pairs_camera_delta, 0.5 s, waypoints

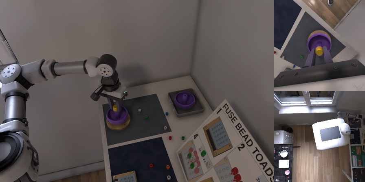R -91 70 921, 8 73 68, -89 -26 37, 25. Base. Camera 764, -8 -73 -68

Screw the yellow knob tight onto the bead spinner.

position x=-1 y=+0 z=+0 rotation rx=+5.0 ry=+47.6 rz=+44.6 grip=-8 | base forward=+0 left=+0 turn_left=+0.0
